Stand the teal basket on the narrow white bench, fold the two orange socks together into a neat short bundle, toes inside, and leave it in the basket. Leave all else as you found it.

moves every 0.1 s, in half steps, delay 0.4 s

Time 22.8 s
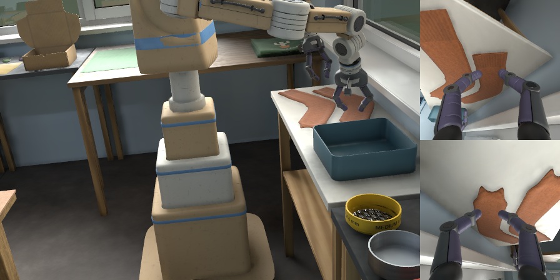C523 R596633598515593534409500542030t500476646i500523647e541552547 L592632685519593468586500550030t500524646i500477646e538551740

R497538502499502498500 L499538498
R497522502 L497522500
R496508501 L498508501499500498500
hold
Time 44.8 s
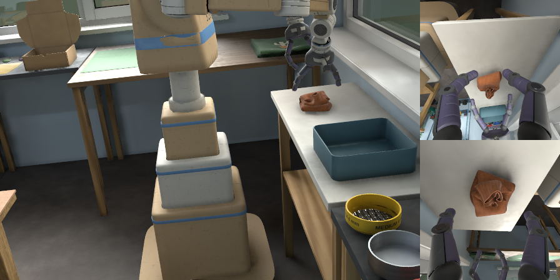C523 R578626640498593538400500496126t500426647i500574647e548544572 L575619684511595469599490504046t500532646i500470647e536543747

R498480446488500494500 L500510449t500489500i500511500
R499476422484502492500 L501518430502500499500t500494498i500509497
R499474412483502491500 L500524423t500497500i500503500
R499476412481500492500 L500530423502500499500t500494498i500511496
R499482419481500492500 L501536428t500500501i500499501
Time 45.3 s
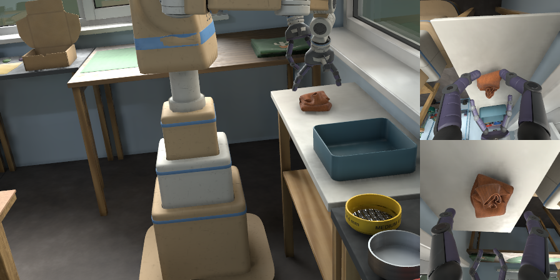C523 R578624634500594533400502496126t500426647i500574647e548542568 L576620679511595469599490504024t500521646i500480647e538544743

R499486432484500492500e494474474 L499540432t500495498i500508497
R499490450488500494500 L499542432502500499500t500502501i500495502
R498494468490500497500 L499538432t500502501
R497498487 L500522442497500500500
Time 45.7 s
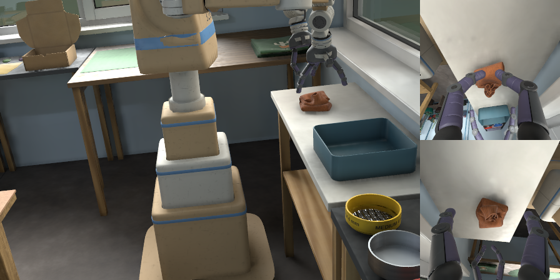C523 R578620618506597522400507496126t500426647i500574647e546536558 L576626665511595470599490504011t500515645i500488645e542548728

R498496497 L500508452493500498500
L498502456490500497500
L496502457490502497500
L496502457492502499500
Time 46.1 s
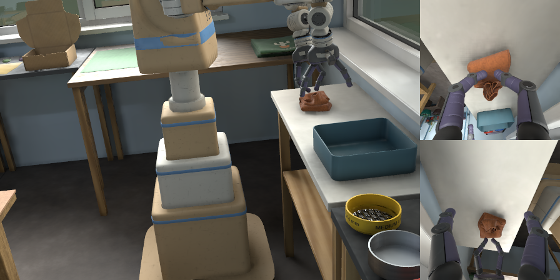C523 R579619608509599514401510496126t500426647i500574647e545533555 L577635649510595471599490504016t500517646i500484646e542552713

L498502456492500499500
L498502456492500499500
L496502457492500499500
L496504457492500499500
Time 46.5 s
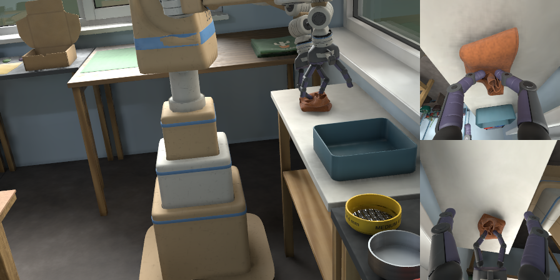C523 R579619608509599514401510496126t500426647i500574647e545533555 L577636639511593465599490503017t500517646i500484646e541554707

L496506460492500499500
L496506470493502498500
L496502482496502498500
L497490492497500500500
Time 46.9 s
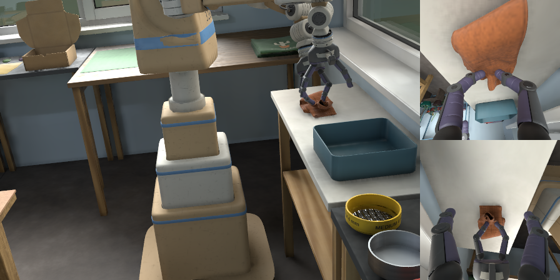C523 R579619608509599514401510496126t500426647i500574647e545533555 L577637629511591460599490504017t500517646i500484646e539556700

L496474498
L497454502
L497438502
L497430510
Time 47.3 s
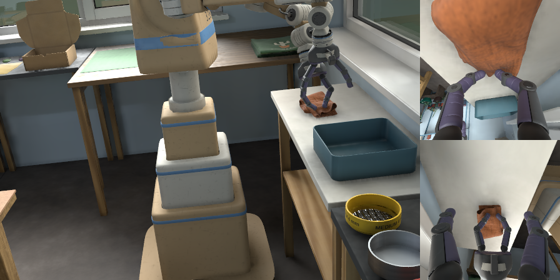C523 R579619608509599514401510496126t500426647i500574647e545533555 L576639624511589457599490503017t500517646i500484646e538557696

L495436517
L495452517
L497468512
L498484507
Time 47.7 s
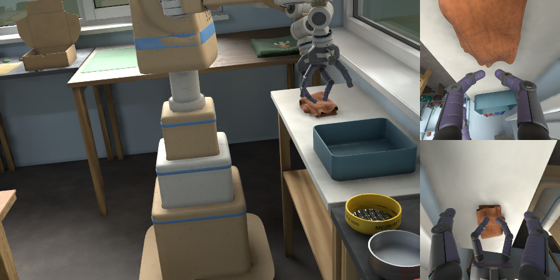C523 R579619608509599514401510496126t500426647i500574647e545533555 L576629624511589456599489504017t500517646i500484646e540551700

L497494505
hold
hold
hold
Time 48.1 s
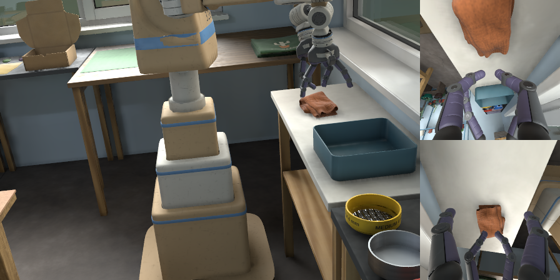C523 R579619608509599514401510496126t500426647i500574647e545533555 L576620627511589456599489504017t500517646i500484646e542548703

hold
R498498504
L495498504
hold
R497496502
hold
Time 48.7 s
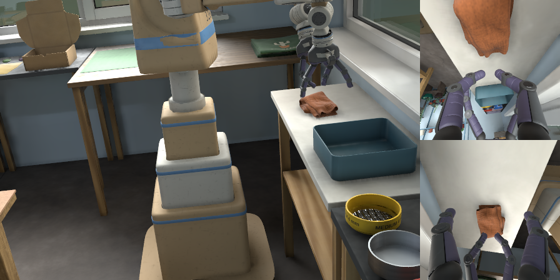C523 R579619608509599514401510496126t500426647i500574647e545533555 L576620627511589456599490503017t500517646i500484646e542548703

hold
L498494517t500513500i500487500
R498498504 L497492535503500500500t500514500i500486500
R498498517504498502500 L495490565504500499500
R498502532508494504500 L496488588506498501500t500504500
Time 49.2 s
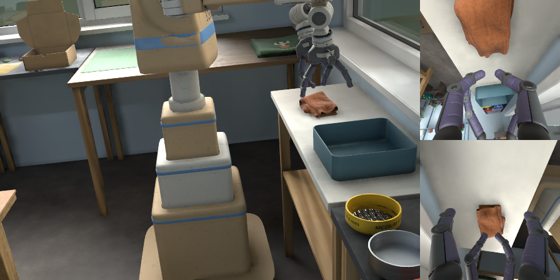C523 R579619608509599514401510496126t500426647i500574647e545533555 L576620627511589456599490503018t500518646i500483646e542548704

R499508560516488508500 L496488601507498502500
R499516580523484513500 L495490603508500501500
R499522585524484514500 L495492603508500501500
R498524575522486511500 L495496603508500501500
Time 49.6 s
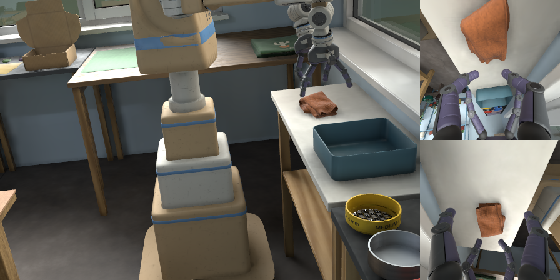C523 R579620612508598517401509494126t500426647i500574647e546534557 L576619639511590459599489504044t500531646i500470646e543547715

R497518551516490508500 L496498601507500502500
R498512530511492504500 L496500601506500501500
R497504512 L495502591507500499500
L494504576507500499500e485492542
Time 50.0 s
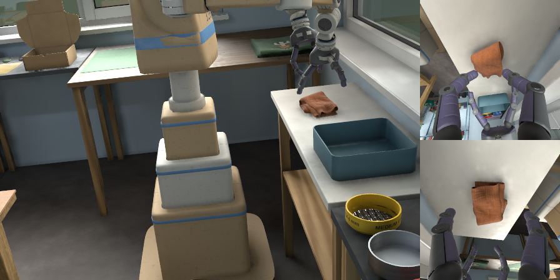C523 R579624628496595532401501484126t500426647i500574647e548540566 L576618660511593464599489504045t500531646i500470646e541546731

R497498500 L497502554506498501500e488490530
L498502532
L497500515501500502500
hold
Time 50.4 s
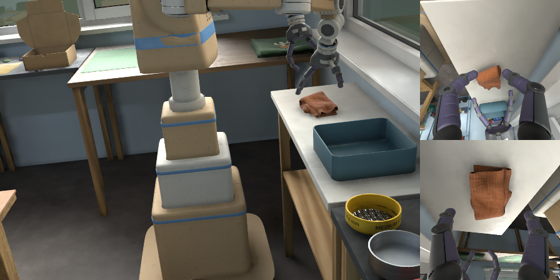C523 R579626632493593536402500480126t500426646i500574647e548542569 L575619680512594468599489504045t500531646i500470646e537545745

hold
L499496498
hold
hold
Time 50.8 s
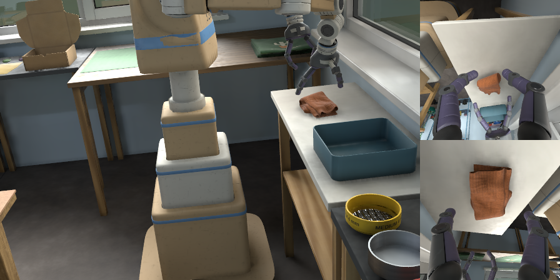C523 R579626632493593536402500480126t500426647i500574647e548542569 L575619684511594469599490504045t500531646i500470646e536544748

R498498497 L499496498
R496498495 L499496496
hold
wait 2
R496502511
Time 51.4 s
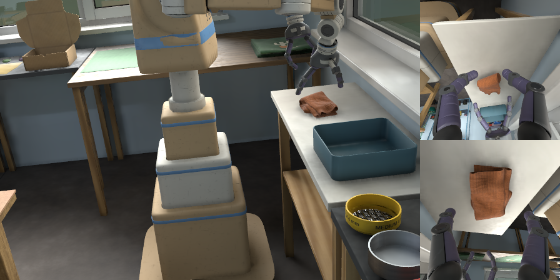C523 R579626632493593536402500480126t500426647i500574647e548542569 L575619684511594469599490504045t500531646i500470646e536544747

R494510525501502502500
R494532531
R494554528500502500500
R495564517
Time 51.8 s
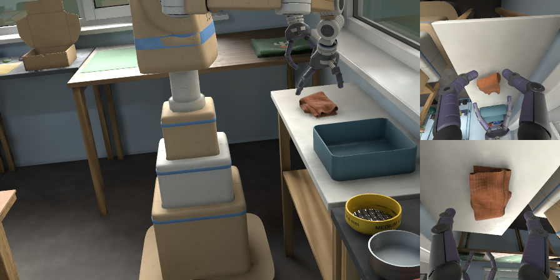C523 R579627634493593537402500480126t500426647i500574647e548543570 L575619684511595469599490504045t500531646i500470646e536544747

R497558505
R497542500
R496528498
hold
